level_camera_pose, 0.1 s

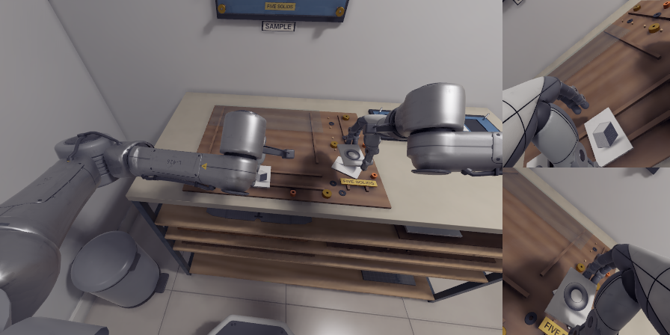R 284 411 419, 0 100 0, 1 0 100, 76, tips 11 5 134, 26 97 135, 7 97 135, -11 47 60. L 14 456 408, 0 100 0, -11 0 -99, 89, tips 10 1 134, 26 -104 135, 7 -104 135, -11 -43 71. Base. Camera 516, 0 75 67, 100 0 0
R571603355500600500501500600076t500500500i500500500m500500500r500500500 L503614352500600500489500401089t500500500i500500500m500500500r500500500 B500500500

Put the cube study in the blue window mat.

R571603355500600500501500600061t499511500i499495500m500494499r500499500 L503615352500600500490500401090
